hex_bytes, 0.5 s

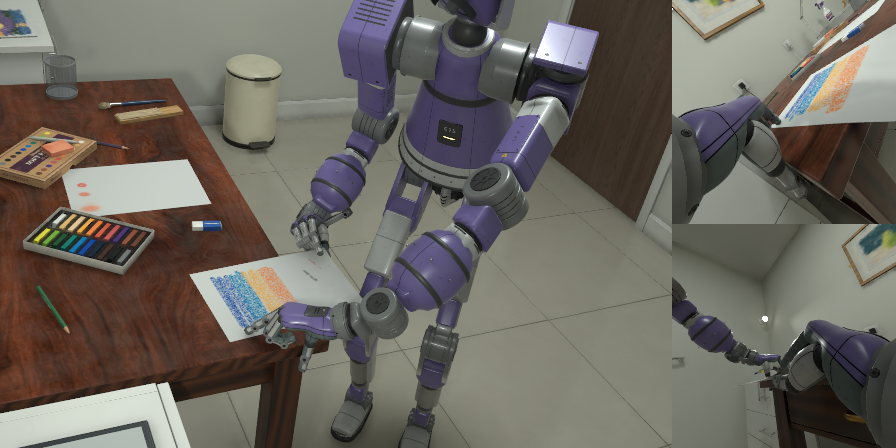R 94 934 1349, 31 20 -93, -52 -78 -34, 7, tips 16 31 124, 15 63 126, 7 44 75, -10 40 66. L 17 954 1068, -43 90 -1, 88 42 -23, 72, tips 15 12 123, 15 -106 124, 6 -44 74, -10 -40 66. Camera 941, 7 53 84, 99 -13 0

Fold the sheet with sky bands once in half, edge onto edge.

7EE7C180273770C7C2F0D80080080080080080080080080080080080080080080080080080040B800800800800800800800800800800800800
